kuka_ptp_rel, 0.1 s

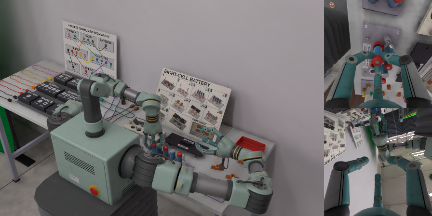R joints 65 67 -81 98 -23 69 11, 448 -187 230, 0 100 0, -70 0 71, 51, tips 0 -33 147, 29 16 146, -29 17 147. L joints 89 25 -96 113 -125 102 97, 427 64 93, 0 0 -100, 76 64 0, 20, tips 0 16 146, 16 -9 146, -16 -10 146. Torso joints 343. Base. Camera -717 -860 1263, 67 51 -55, 59 -81 -3

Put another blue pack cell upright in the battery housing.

R: GRIP(51.2)
L: PTP_REL {A1 -0.21, A2 0.09, A3 -0.02, A4 -0.22, A5 0.12, A6 -0.15, A7 -0.25}
L: GRIP(4.7)
